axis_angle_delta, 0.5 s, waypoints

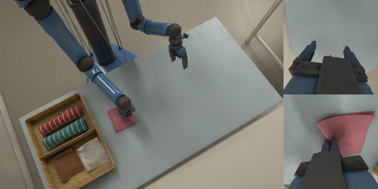R 596 -84 14, 1 -2 -100, 0 -100 2, 12. L 507 327 143, 43 0 -90, -89 -17 -42, 94. Base. Camera 932 -107 1318, -29 12 -95, 49 87 -4

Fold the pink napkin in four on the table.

right position: 0.0 -0.7 -0.2; rotation: 0.69 -0.73 -0.04 0.1; gripper: 0.6
left position: 0.0 0.0 0.0
base: 0.0 0.0 0.0
